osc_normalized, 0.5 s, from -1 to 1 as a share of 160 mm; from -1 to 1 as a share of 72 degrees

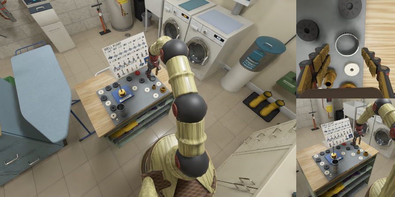R 754 -1 876, 1 -1 -100, 41 -91 1, 72. Camera 47 179 1732, 48 -9 -87, -19 -98 0

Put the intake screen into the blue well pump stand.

[0.055, -0.010, -0.149, 0.000, 0.000, 0.000, -0.09]
